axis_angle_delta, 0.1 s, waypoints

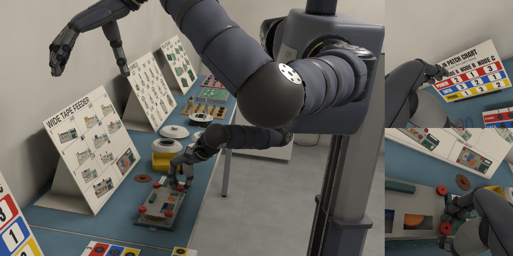R 339 -149 51, 0 0 -100, 71 -70 0, 19, tips 15 29 125, 24 64 125, 6 62 126, -10 42 58, -22 41 52. L 560 254 503, 0 0 -100, -100 0 0, 96, tips 15 12 123, 21 -106 124, 4 -106 125, -13 -107 122, -28 -104 102. Base. Camera 475 1068 699, -12 -93 -35, -99 10 7

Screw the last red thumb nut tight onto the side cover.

right position: 0.0 0.0 -0.1; rotation: 0.01 0.00 1.00 46.0; gripper: 2.8; thumb: 0.0 -0.4 0.0; index: 0.0 0.3 0.0; middle: 0.0 0.6 0.0; ring: 0.0 0.0 0.5; little: 0.1 -0.3 0.3
left position: 0.0 0.0 0.0
base: -0.1 0.0 0.0
